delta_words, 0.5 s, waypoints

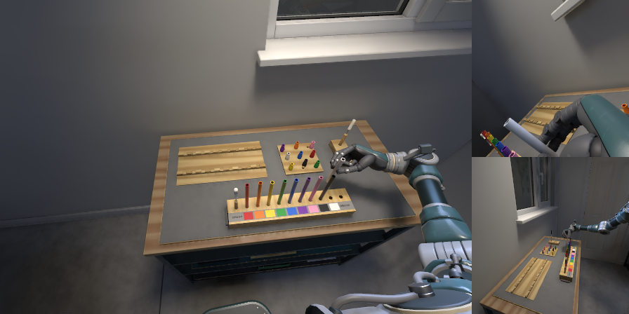R 309 529 369, -87 29 -41, -45 -11 89, 6, tips 15 36 124, 23 58 126, 7 58 125, -10 43 56, -22 42 51. Base. Head -10 52. Camera 716, 0 79 61, 100 0 0

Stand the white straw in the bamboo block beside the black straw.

R right 20 down 10 near 32 tipnear 10 cw 7 tipleft 6 close 6t501512496i499493498m499494497r500500500l501499500 B500500500
